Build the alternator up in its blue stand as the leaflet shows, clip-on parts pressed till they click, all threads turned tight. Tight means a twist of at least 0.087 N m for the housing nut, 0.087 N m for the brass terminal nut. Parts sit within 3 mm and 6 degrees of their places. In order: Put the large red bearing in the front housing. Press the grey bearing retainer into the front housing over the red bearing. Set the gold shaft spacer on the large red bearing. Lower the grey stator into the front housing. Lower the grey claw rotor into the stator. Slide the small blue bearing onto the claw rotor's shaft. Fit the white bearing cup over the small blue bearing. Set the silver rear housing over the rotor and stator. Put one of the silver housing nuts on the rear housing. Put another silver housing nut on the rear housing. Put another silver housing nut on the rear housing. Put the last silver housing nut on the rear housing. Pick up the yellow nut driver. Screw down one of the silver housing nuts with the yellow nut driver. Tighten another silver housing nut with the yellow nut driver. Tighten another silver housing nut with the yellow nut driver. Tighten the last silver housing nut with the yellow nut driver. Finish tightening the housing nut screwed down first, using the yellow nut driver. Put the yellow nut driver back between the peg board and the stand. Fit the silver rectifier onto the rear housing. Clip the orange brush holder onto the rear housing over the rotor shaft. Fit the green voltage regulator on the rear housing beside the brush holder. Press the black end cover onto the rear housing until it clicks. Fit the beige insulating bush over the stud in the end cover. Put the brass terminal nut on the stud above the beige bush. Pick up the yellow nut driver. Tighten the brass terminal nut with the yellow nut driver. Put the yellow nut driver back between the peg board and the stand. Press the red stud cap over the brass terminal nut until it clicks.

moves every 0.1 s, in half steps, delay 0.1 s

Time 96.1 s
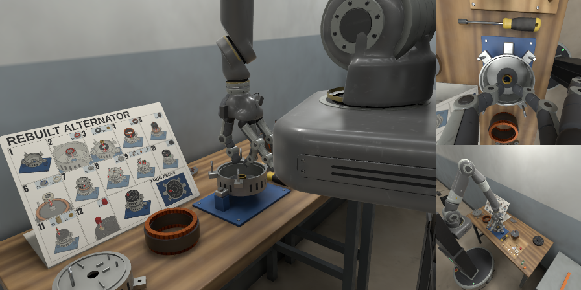C519 R511576455500600500572500431021t500477678i530622660m500522680r470623658e520418412

Rt500439498i500474515m500559498r500474516
Rt500455493i500484508r500479510
Rt500475494m500526493r500489505
Rt500486495i500495502
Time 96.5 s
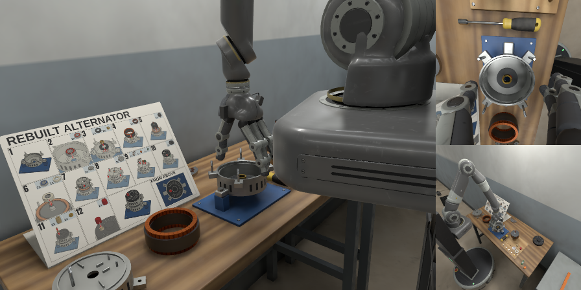C519 R511576455500600500572500431141t500418680i530594677m500582681r470594676e520418412

Ri500496501
Rt500499498i500493501m500498499r500494501
R500496500i500494500
R500490500500498500500t500503499i500495500m500496500r500495500
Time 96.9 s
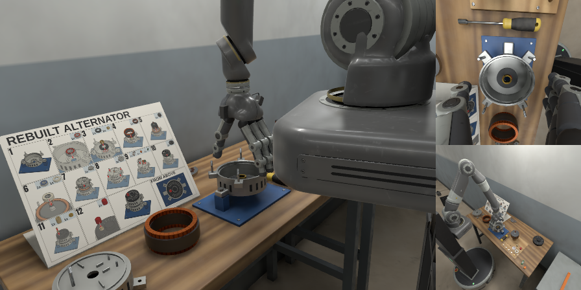C519 R511576455500600500572500431152t500411677i530588678m500587679r470588678e520418412

R494484494500496500500t500503500i500496500m500496500r500496500
R487480485500494500500t500503501i500498500m500498500r500499500
R472478473500488500500t500513504i500493502m500493502r500494502
R458480461500482500500t500501500i500499500m500499500r500499500
